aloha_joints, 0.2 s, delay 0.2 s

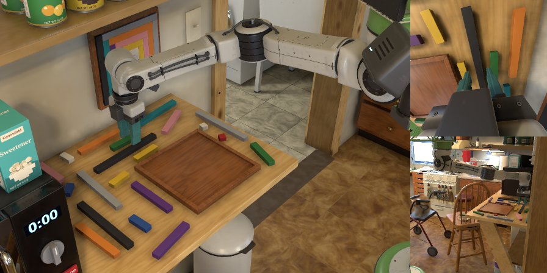R joints 69 83 -96 74 84 -83 -22, 834 -394 1050, 0 0 -100, 48 -88 0, 37. Torso joints 572. Base. Camera 1024 779 1921, -27 -76 -60, -94 33 0
[1.196, 1.441, -1.670, 1.294, 1.472, -1.444, -0.387, 0.39, 0.572, 0.000, 0.000, 0.000]

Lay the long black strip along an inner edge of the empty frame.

[1.192, 1.434, -1.673, 1.287, 1.465, -1.438, -0.389, 0.32, 0.572, 0.000, 0.000, 0.000]
